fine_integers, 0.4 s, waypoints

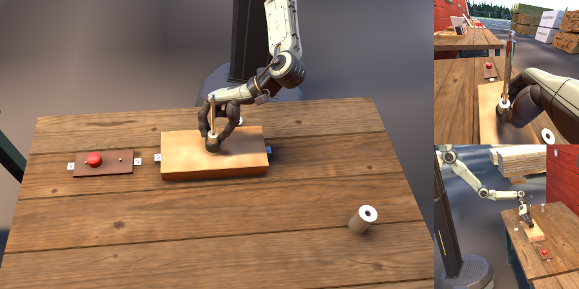R 712 -70 117, 46 -18 -87, -36 -93 0, 22, tips 10 35 147, 31 78 150, 8 75 149, -14 52 68. Base. Camera 1264 32 905, -55 -9 -83, -17 98 1
71198,-6952,11655,28958,-5338,7697,2213,979,3506,14690,3088,7776,15049,755,7482,14927,-1360,5219,6774,0,0,0

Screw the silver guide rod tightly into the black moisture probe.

70234,-6582,12637,28992,-5237,7792,5216,1953,1832,14813,3087,9112,14945,859,9250,14921,-1355,4864,7671,-6,0,8
